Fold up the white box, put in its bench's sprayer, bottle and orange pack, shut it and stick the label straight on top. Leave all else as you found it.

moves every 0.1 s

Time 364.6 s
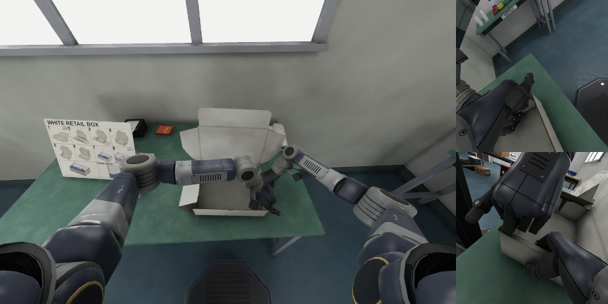C548 R541663330500594465400497492004t515539624i521557625m504557622r488558620l472558609e600597289 L533651312483598489402482500000t554400577i523454556m505450569r488455555l470454553e439589311 E500548

L498507499m500500497
L498506500r500499498
L497508500m500500498l500500499
L496510500m500500498r500499498
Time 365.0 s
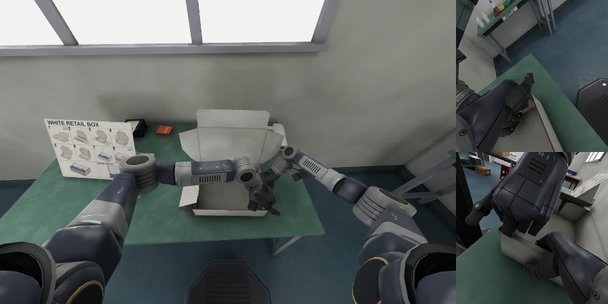C548 R541664330501594465400498491004t515538624i521557625m504556622r488558620l472557609e600597289 L533652312485598490401485500000t554400577i523454556m505450565r488456554l470455553e439590311 E500548

L495512499m500500498r500499498
L494514499m500500498
L493516499m500500497r500499498l500500499
hold
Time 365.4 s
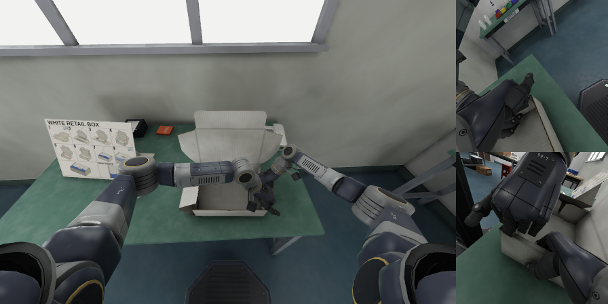C548 R541664331502594465400498490004t515538624i521557625m504556621r488558620l472557609e600597290 L534653312487599491401487500000t554400577i523454556m505451564r488456553l470455552e438591311 E500548

Lr500499498
Lm500500497
Lr500499498l500500499
L491514499
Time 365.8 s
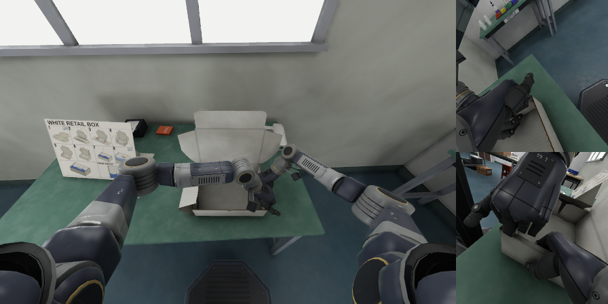C548 R541664331502594465400498490004t515538624i521557625m504556621r488558620l472557609e599597290 L534653312487599491401487500000t554400577i523454556m505451563r488457551l471455552e438591311 E500548

L490508500499499503500r499499498
L489504501499499500500
L490507501498500497500r500499498l500500499
L493511500499500495500r500499498
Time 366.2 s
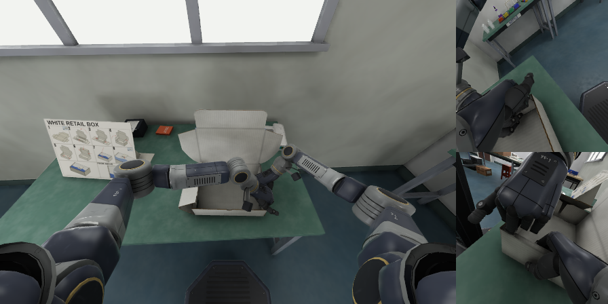C548 R541663330502594465400498490004t515539624i521558625m504556622r488558620l472557609e600597290 L533653312492599490400492500000t554400577i523454556m505451563r488457550l471456551e435592309 E500548

L493513500
L492515500499499501500r500499498
L492518500
L491519500r500499498l500500499
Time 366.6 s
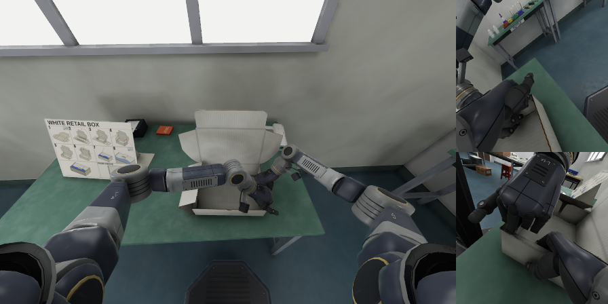C548 R541664331502594465400498491004t515539624i521558625m504556622r488558620l472557609e600597290 L533653313497600491400497500000t554400577i523454556m504451563r488458548l471456551e432595308 E500548

L491519500
Lr500499498
hold
hold
R502503499497504502500t500523490i499484493 Ll500500499
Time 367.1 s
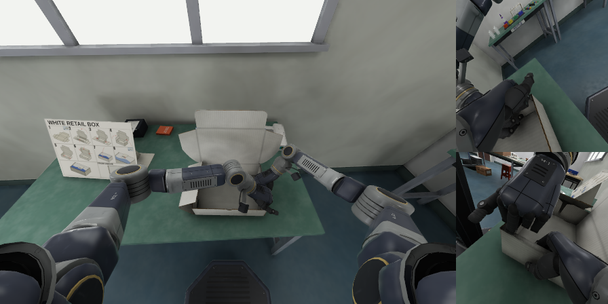C548 R541664331502593464400498491004t515539624i521558625m504556622r488558620l472557609e599597290 L533654313498600491400498500000t554400577i523454556m504451563r488458547l471456550e432595307 E500548

R503505499496506503500t500520491i499486494m500493495
R503507498496507503500t500518493i499487495m500494497r500501501
R504509499495508502500t500514495i500491497m500496498
R505510499495507501500t500506498i500498499m501499499r500499500
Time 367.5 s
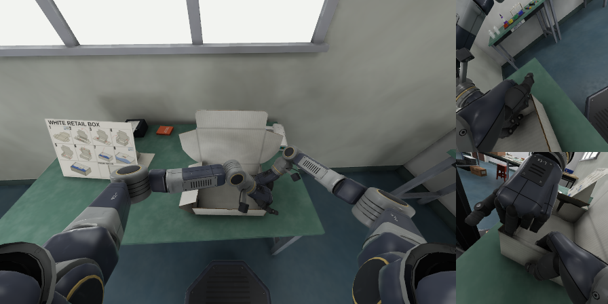C547 R541664331500593464400498496005t515536624i521556625m504556621r488559621l472557609e600598290 L533654313498600491400498500000t554400577i523454556m504450564r488458547l471457549e432596308 E500548

R507512499496505500500t500501500i500502500m500501500r500500499l500501500
R508514499496505500500t500499500i500503500m500503500r500502499l500503500 L492518500
R508515498495505500500t499500500m500501500r500501500l500502500 Le502499501
R509514498494505500500t499499500i500502500m500502500r500502500l501503500
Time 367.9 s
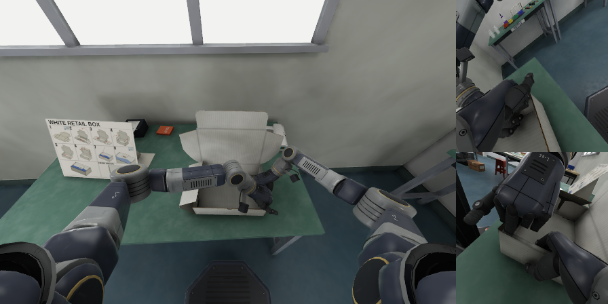C547 R541665332502594466400501496009t516535624i521559625m504558622r488560620l471560609e601597290 L533654313498600491400498500000t554400577i523454556m505450564r488458547l471457549e433595308 E500548

R509515498494504500500t499497499i500504500m500503500r500502500l501504500 L492517500498501505500
R509516498494504500500t499496499r500501500
R507516497493504499500t500498500i500501500 L499509501m501499497
R508516496t500496500i500501500m500501501r500501501l500504500 L500505499m500499497
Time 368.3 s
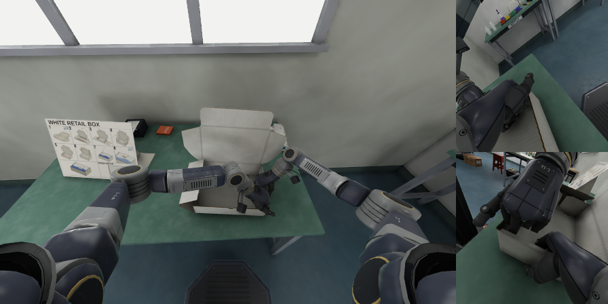C548 R542665332503595468400503498015t515532624i521562625m504561622r488561620l472563609e602597288 L531658313494599489400494500000t554400577i523454556m505452561r488458547l471457549e433596308 E500548

R507517496490503499500t500497501m500501503r500502501 L500504499500501502500
R506517496490502499500 L499503499m500499497
Lm500499497
Ri500501501m500501500r500501500l501500500
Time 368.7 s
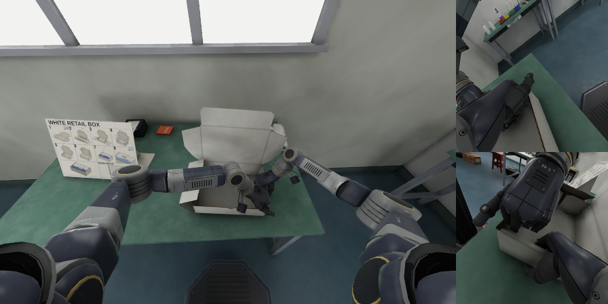C547 R542666332504595469400503498019t515529624i521563625m504562625r488563621l472567609e602597288 L531658313494599489400494501000t554400577i523454556m505453559r488458547l471457549e433596308 E500548

Lm500499497
Rm500502501r500501501
Lm500499497
L500502499500501500500
L500496499500501498500m500499497
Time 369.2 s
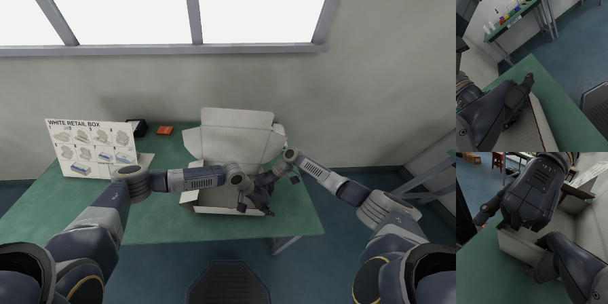C547 R542666332504595469400503498020t515529625i521564626m504564625r488564622l472566609e602597288 L531658313494599489400494501000t554400577i523454556m505454557r488458547l471457549e433596308 E500548

R507516495 L500490500499501496500
L501486500499501495500m500499497
L502485501499500494500t499500500
L505489502499500492500i500499500m500499500r500499502l500500501
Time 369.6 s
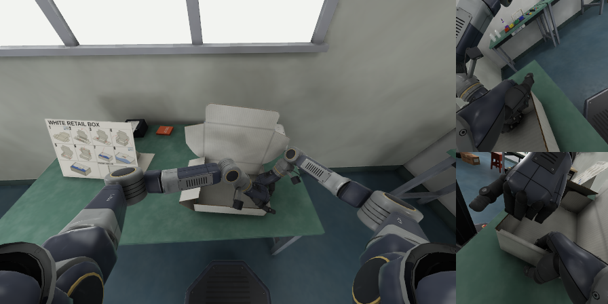C547 R543666332503595469400503499021t515529625i521564626m504565626r488564622l472566609e602598287 L531652313503599488400503501000t554400577i523454556m505455555r488458547l471457549e429596307 E500548

L509495502499500490500m500499500
L511501501500500490500i500499499m500499497r500499498l500500499
L511503501500500491500m500499497
L508503501500500494500
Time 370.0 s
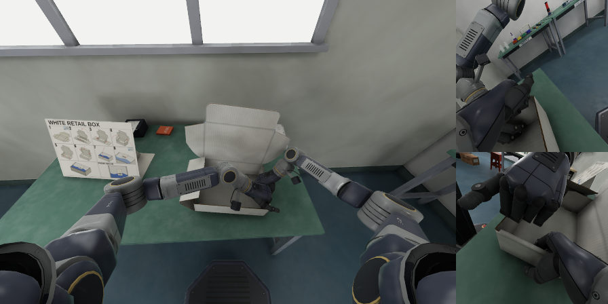C547 R543666332503595469400503500021t515529625i521564626m504565626r488564622l472566609e602598287 L536652313516598488401517502000t553400577i523454556m505455553r488458546l471457549e428602302 E500548

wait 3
Ll500499499
hold
L501501502
hold
